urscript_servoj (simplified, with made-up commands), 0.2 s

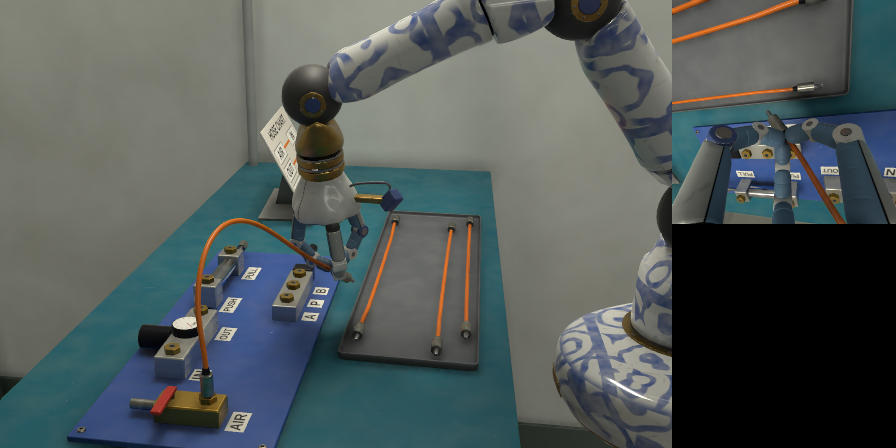R joints -17 30 -9 87 -5 69 -38, 536 48 87, -8 -18 -98, 65 74 -18, 3, tips 0 -8 131, 11 4 133, -8 3 134. Torso joints 434. Base. Camera 385 995 497, 15 -93 -34, -99 -15 0
servoj([-0.3002, 0.5252, -0.1653, 1.5225, -0.0855, 1.2060, -0.6687])
rq_move(250)
set_thumb([0.000, -0.008, 0.131])
set_index([0.011, 0.004, 0.133])
set_middle([-0.008, 0.003, 0.134])
set_torso([0.434])
set_base([0.000, 0.000, 0.0000])

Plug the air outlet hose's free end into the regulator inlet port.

servoj([-0.2931, 0.4986, -0.1494, 1.5316, -0.0171, 1.0912, -0.6174])
rq_move(255)
set_thumb([0.000, -0.006, 0.130])
set_index([0.004, 0.002, 0.129])
set_middle([0.000, 0.000, 0.128])
set_base([0.000, 0.000, 0.0004])
